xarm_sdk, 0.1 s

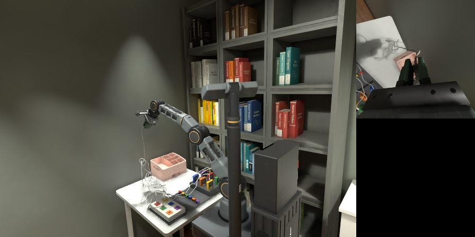R 667 102 477, 64 10 -76, 77 -16 62, 15. Base. Camera -495 832 762, 74 -65 -18, -67 -74 -6
arm.set_servo_cartesian([667.3, 101.6, 477.1, 140.6, -10.3, 86.7])
arm.set_gripper_position(133)
base.move(0.0, 0.0, 0.0)

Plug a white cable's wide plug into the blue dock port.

arm.set_servo_cartesian([675.3, 104.8, 520.1, 129.2, -8.7, 92.1])
arm.set_gripper_position(4)
